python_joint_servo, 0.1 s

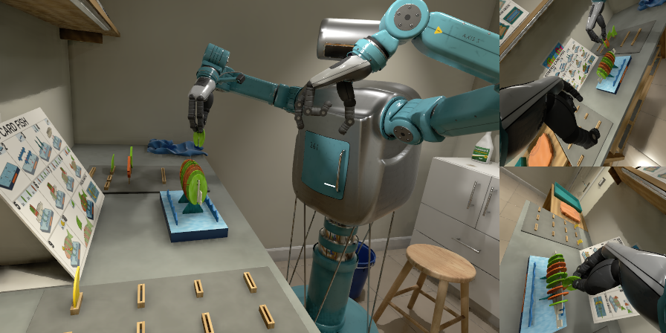R joints 113 39 -84 103 84 -64 27, 556 -87 250, 5 4 -100, 76 65 7, 0, tips 15 37 125, 24 52 126, 7 52 126. L joints -28 110 69 115 113 -70 6, 451 266 316, 0 0 -100, -77 64 0, 44, tips 15 -6 121, 15 -87 122, 6 -44 74. Torso joints 226. Base. Camera 902 712 399, -53 -80 -28, -85 52 9
right.servo_j([1.977, 0.683, -1.459, 1.791, 1.472, -1.125, 0.475])
right.gripper.move(0.000)
right.move_thumb(0.015, 0.037, 0.125)
right.move_index(0.024, 0.052, 0.126)
right.move_middle(0.007, 0.052, 0.126)
left.servo_j([-0.486, 1.913, 1.206, 2.009, 1.972, -1.230, 0.107])
left.gripper.move(0.044)
left.move_thumb(0.015, -0.006, 0.121)
left.move_index(0.015, -0.087, 0.122)
left.move_middle(0.006, -0.044, 0.074)
torso.move(0.226)
base.move(0.000, 0.000, 0.000)

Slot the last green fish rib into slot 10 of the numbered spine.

right.servo_j([1.974, 0.686, -1.457, 1.788, 1.478, -1.122, 0.459])
right.move_thumb(0.015, 0.041, 0.124)
right.move_index(0.023, 0.050, 0.125)
right.move_middle(0.007, 0.049, 0.124)
left.move_thumb(0.015, -0.007, 0.121)
left.move_middle(0.006, -0.044, 0.073)
